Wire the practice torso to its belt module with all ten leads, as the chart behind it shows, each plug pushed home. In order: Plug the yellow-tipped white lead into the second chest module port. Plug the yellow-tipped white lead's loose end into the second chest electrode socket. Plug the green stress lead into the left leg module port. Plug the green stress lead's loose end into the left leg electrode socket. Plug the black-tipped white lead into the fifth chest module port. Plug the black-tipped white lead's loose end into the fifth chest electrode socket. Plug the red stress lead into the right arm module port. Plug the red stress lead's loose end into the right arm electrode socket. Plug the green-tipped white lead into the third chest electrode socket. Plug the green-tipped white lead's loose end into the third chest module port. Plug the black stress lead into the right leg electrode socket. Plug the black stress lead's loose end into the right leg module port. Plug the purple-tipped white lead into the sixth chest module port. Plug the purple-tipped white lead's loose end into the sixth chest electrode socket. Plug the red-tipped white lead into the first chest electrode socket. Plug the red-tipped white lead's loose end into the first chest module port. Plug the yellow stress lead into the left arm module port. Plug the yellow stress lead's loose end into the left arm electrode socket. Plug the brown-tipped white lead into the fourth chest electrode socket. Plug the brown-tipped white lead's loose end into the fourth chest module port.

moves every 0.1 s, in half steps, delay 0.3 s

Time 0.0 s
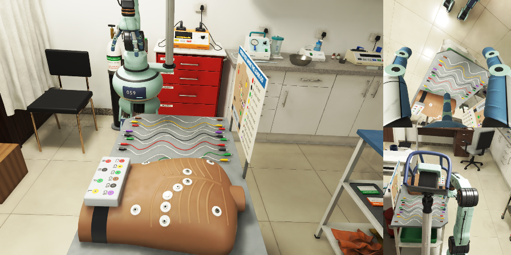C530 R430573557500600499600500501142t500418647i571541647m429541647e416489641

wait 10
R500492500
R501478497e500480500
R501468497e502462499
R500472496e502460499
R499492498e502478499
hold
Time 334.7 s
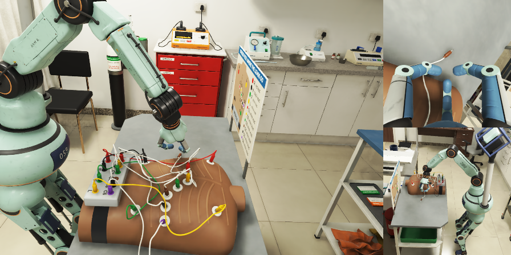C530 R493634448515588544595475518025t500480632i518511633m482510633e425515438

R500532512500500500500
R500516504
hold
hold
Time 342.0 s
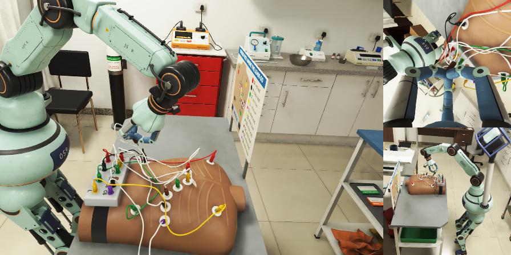C530 R461596402448580528508537407000t500491633i507503630m494506633e422517423

R489558479494510520500t500507495i494498496m509492492
R496554493501502513500t500506496i495498497m508492493
R499544498504500507500
R500532500502500503500
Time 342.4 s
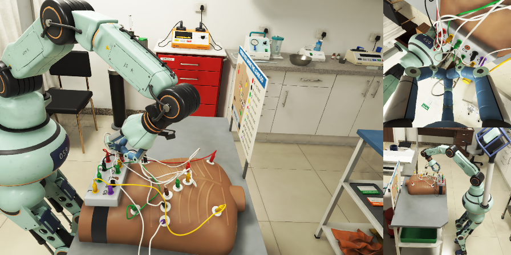C530 R454601391436571529482522404000t500491633i507503630m494506634e425526416

R500516500
R500506500
hold
hold
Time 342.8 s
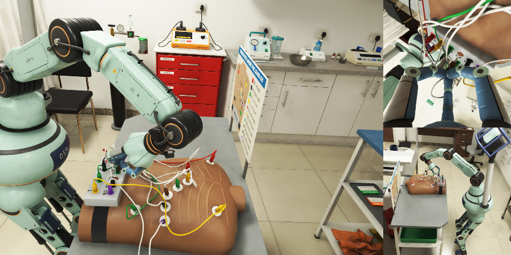C530 R454611390432566531479522405000t500491633i507503631m494506634e429534414

hold
R502508499502500499500
R502516499504500500500
R497512499
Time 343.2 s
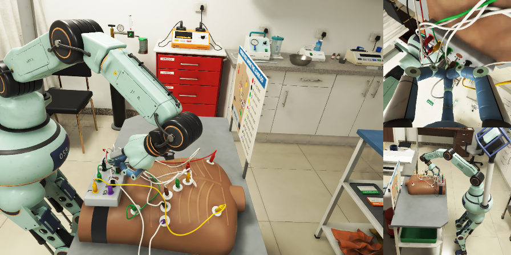C530 R454612390432566531479522405000t500491633i507503631m494506634e429535413

R492506498
R487502498
R486500500
R490500499
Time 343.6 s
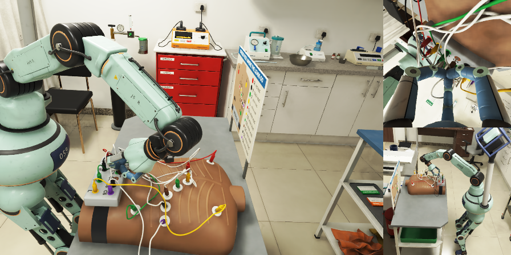C530 R453614390432566532479524405000t500491633i507503631m494506634e430536413

hold
hold
hold
hold
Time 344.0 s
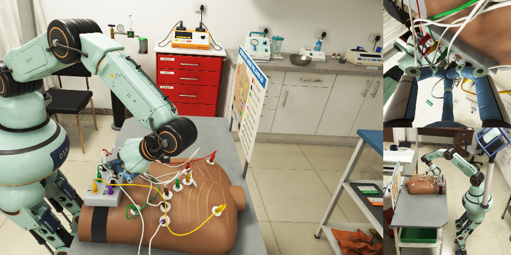C530 R451614390432566532479524405000t500491633i507503631m494506634e428534413

R502500499
R504500500
R506500501
R506500501
R503502498
R499504498
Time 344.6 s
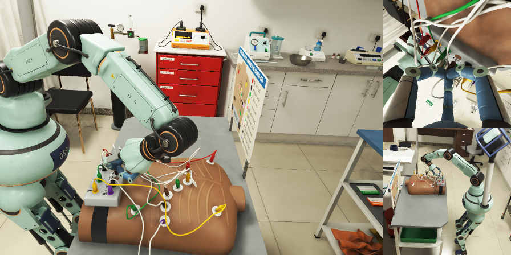C530 R451614390432566532479524405000t500491633i507503631m494506634e429535413

R494504499
R493502500
R493502500
R496504500
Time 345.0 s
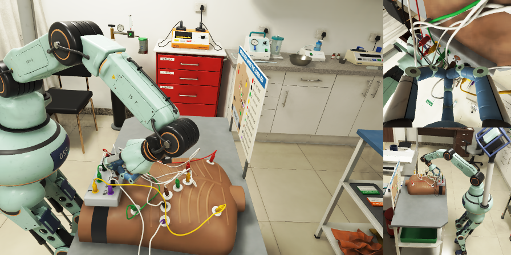C530 R452615390432566532479524405000t500491633i507503631m494506634e429535412

R496504500
R496502500
R497502499
hold
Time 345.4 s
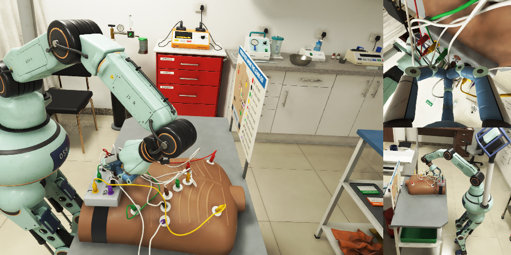C530 R450615390432566532479524405000t500491633i507503631m494506634e428535412

R502504499
R503504501
R503506501
R504506500t500507495i494497496m510492492
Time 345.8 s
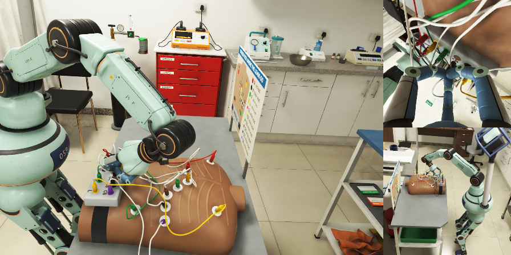C530 R450616390432566532479524405000t500491633i507503631m494506634e428534412

Rt500508495i493497495m511491491
R503504501t500509494i492496494m512491490
hold
hold
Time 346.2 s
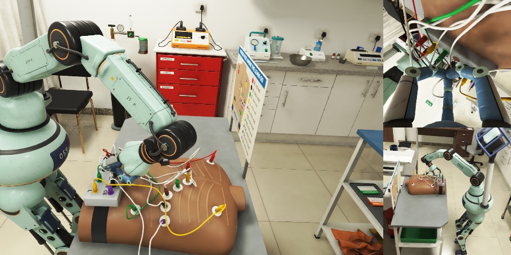C530 R451616390432566532479524405000t500491633i507503631m494506634e429535412

hold
R500508500
R498510501
R498512501
R500510500
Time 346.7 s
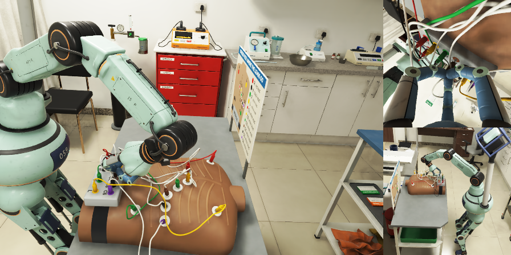C530 R451616390432566532479524405000t500491633i506503631m494506634e429536412

R500512500
R499516498
R497516499
R498516501
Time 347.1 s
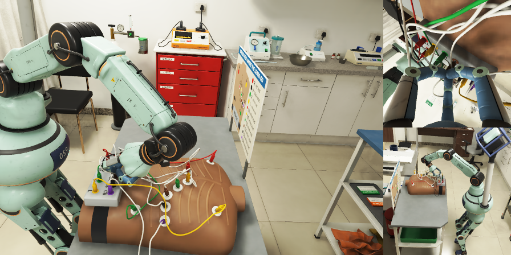C530 R451617390432566532479524405000t500491633i506503631m494506634e429536412

R500512500
R500510500
hold
hold
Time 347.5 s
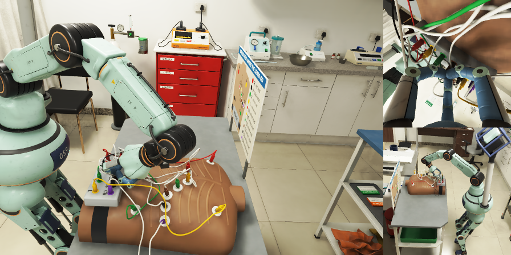C530 R450619390432566532479524405000t500491633i506503630m493506634e429537412

R500504500t500507495i495498495m509493491
R500500500t500495500i505504500m497500496
Rt500482500i517511502m484507499
R503496501499500498500t500480500i521513503m479510500
R504480500498500497500t500482500m479511501
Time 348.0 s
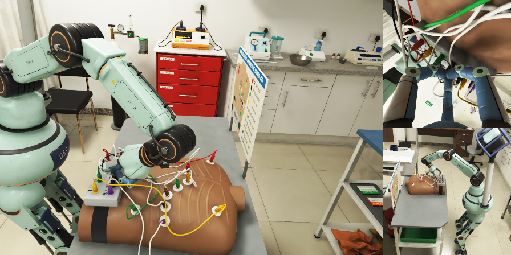C530 R450619390432566532479524405000t500491633i506503630m493506634e429537412

R507464496496500493500t500491500m484509500
R509446495494500490500m494504500
R511432495493500488500t500499500m500500501
R512418500489500483500m503498500
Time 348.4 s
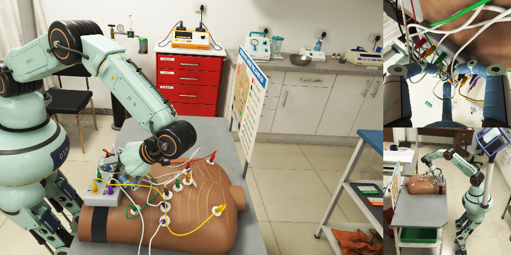C530 R451616390433568531479523405044t500470633i526515633m473515632e429535413

R509412506487500480500
R500408523488502477500
R491414539487504475500
R481430557488504477500
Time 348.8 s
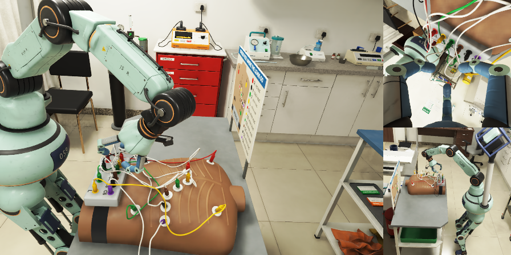C530 R454600389442577526482518403049t500468633i528516633m471517633e423524416

R474452572493502481500
R472474573496500486500
R473486566499500491500
R478494556501498494500
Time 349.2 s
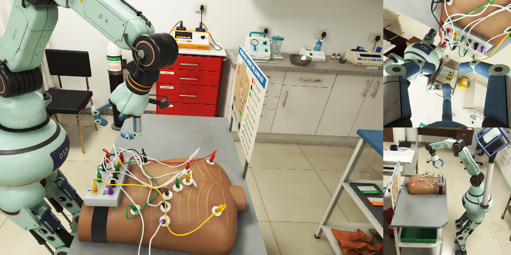C530 R452584399457588519482513402048t500468633i528516633m472516632e410504428

R482498547501496497500
R487500536
R491502527502498499500
R494502513
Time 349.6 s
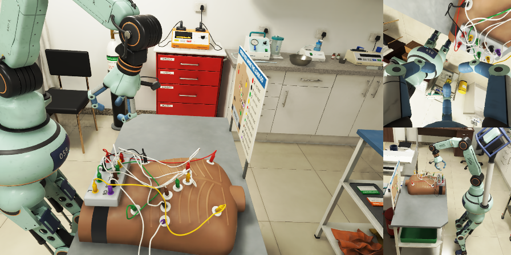C530 R446581413463591517485512402048t500468633i528516633m472516632e398494438

hold
hold
hold
hold
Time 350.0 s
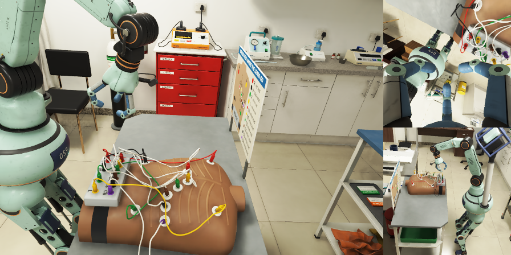C530 R444582418463591517486513402048t500468633i528516633m472516632e395492441

hold
hold
hold
hold
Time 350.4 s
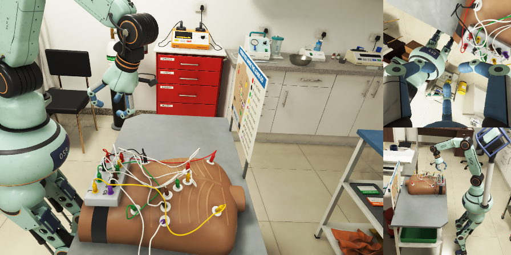C530 R444582418463591518486513402048t500468633i528516633m472516632e395492441

hold
hold
hold
hold
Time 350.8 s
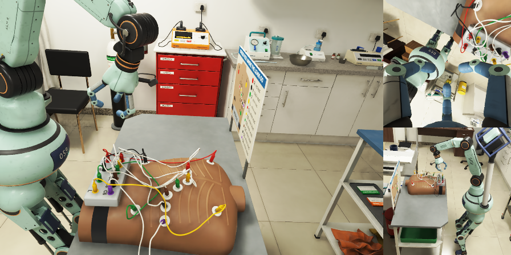C530 R444582418463591518486513402048t500468633i528516633m472516632e395492441

done
